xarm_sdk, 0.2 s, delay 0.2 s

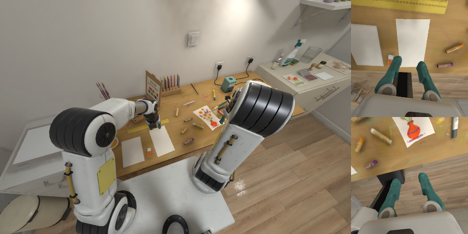R 283 -426 962, 5 0 -100, 0 -100 0, 38. L 403 -33 915, 3 -2 -100, -19 -98 2, 33. Camera 11 -25 1513, 56 -20 -80, -33 -94 0
right.set_servo_cartesian([282.7, -425.8, 961.6, -179.9, -2.8, 0.0])
right.set_gripper_position(448)
left.set_servo_cartesian([402.9, -33.2, 915.0, 179.0, -1.8, -10.8])
left.set_gripper_position(386)

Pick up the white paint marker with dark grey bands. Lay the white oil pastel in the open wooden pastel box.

right.set_servo_cartesian([303.8, -506.9, 906.1, -179.8, -9.9, -0.4])
left.set_servo_cartesian([403.6, -76.2, 902.1, 178.3, -5.2, -28.2])
left.set_gripper_position(364)
